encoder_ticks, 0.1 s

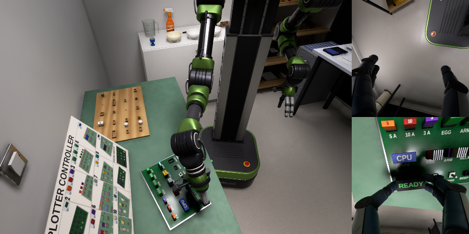R joints 5 38 59 -154 71 -45, 732 -235 895, -5 -3 -100, -79 -62 6, 53, tips 0 -34 144, 12 36 146, -12 36 147. L joints 0 -52 138 0 -105 0, 164 221 832, 37 0 -93, -93 0 -37, 126, tips 0 75 145, 12 -74 147, -12 -74 147. Torso joints 644. Base. Camera 1067 -228 1594, -71 -13 -69, -14 99 -4
2101,2486,2719,291,2853,1531,53,0,-34,144,12,36,146,-12,36,147,2052,1456,3623,2047,855,2043,126,0,75,145,12,-74,147,-12,-74,147,644,0,0,2048

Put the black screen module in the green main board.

2100,2485,2716,293,2851,1526,38,0,2,130,12,3,136,-12,3,137,2051,1456,3623,2047,855,2044,126,0,75,145,12,-74,147,-12,-74,147,644,0,0,2048
